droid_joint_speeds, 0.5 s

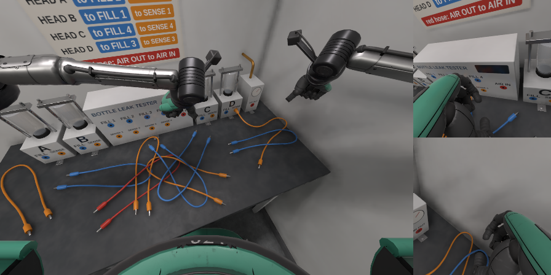R joints 107 66 -102 115 54 -84 111, 530 -303 1051, 22 15 -96, 57 -82 1, 13, tips 18 27 107, 17 67 108, 7 43 74, -10 40 66, -21 40 59. L joints 103 31 -100 116 59 -101 145, 473 72 1028, 24 -17 -95, -57 -82 1, 16, tips 17 -24 107, 17 -67 108, 6 -44 74, -10 -40 66, -22 -39 60. Torso joints 300. Base. Head 0 47. Camera 109 0 1350, 63 0 -78, 0 -100 0

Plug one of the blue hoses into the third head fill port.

[0.00, 0.00, 0.00, 0.00, 0.00, 0.00, 0.00, 0.86, 0.000, 0.000, 0.000, 0.000, 0.000, 0.000, 0.000, 0.000, 0.000, 0.000, 0.000, 0.000, 0.000, 0.000, 0.000, -0.43, -0.32, -0.23, -0.43, -0.33, 0.05, 0.59, 0.86, 0.000, -0.002, 0.000, 0.001, 0.001, 0.000, 0.000, 0.001, 0.000, -0.002, 0.000, -0.001, 0.002, 0.000, 0.000, -0.001, 0.000, 0.000, 0.000, 0.00, 0.00]
